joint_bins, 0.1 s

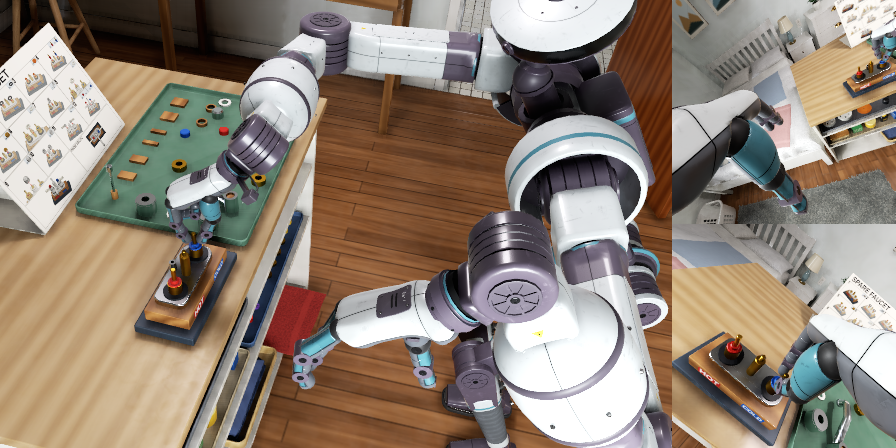R joints 122 8 -86 92 49 -88 81, 780 211 963, 5 0 -100, 100 2 5, 0, tips 21 42 153, 24 70 155, 9 56 79. L joints 15 78 72 104 87 -108 3, 451 679 1228, 1 0 -100, -100 0 -1, 119, tips 21 14 152, 30 -130 154, 6 -130 154. Torso joints 352. Camera 505 1171 1927, 0 -73 -68, -100 -6 6

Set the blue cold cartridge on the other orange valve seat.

128 128 128 128 128 128 128 29 128 125 128 128 132 128 128 128 132 128 128 128 128 128 128 128 255 128 128 128 128 128 128 128 128 128 128
